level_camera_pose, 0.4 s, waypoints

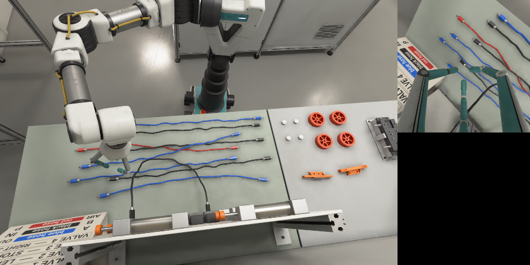R -247 751 177, -29 95 -11, 91 31 29, 33, tips 0 -23 200, 20 11 199, -20 11 199. Base. Camera 904, 6 93 37, 100 -6 0
R438688294471595489591531529033t500500500i500500500m500500500 B500500500

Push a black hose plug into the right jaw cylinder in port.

R432707288483599498598517508033t500500499m501500499
